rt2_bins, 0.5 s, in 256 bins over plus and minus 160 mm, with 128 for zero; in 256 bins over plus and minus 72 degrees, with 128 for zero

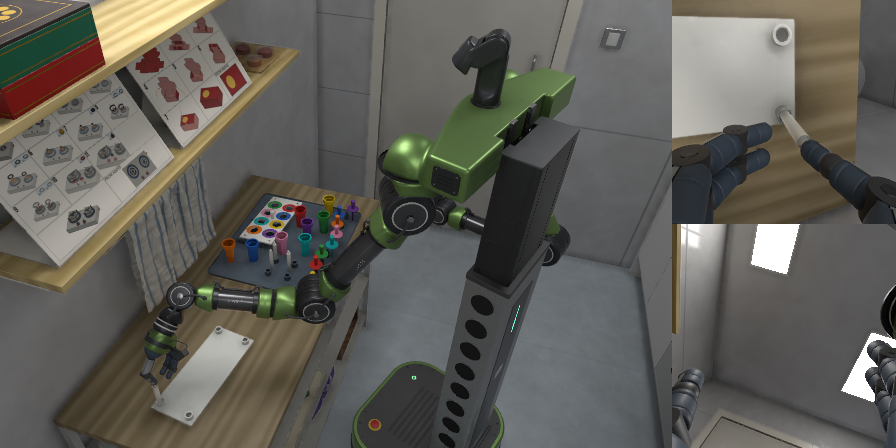R 301 -226 1234, 19 -1 98, -98 1 19, 126, tips 0 -75 146, 12 74 147, -12 74 147. L 483 703 883, -1 24 -97, -11 96 24, 23, tips 0 22 145, 12 -18 147, -12 -18 147. Base. Camera -423 1103 2122, 48 -61 -63, -78 -63 1

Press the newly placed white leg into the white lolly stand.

0 128 128 128 128 128 128 0 128 128 128 128 128 128 128 128 128 129 129 138 128 128 128 239 128 126 128 128 128 128 128 128 128 128 128 128
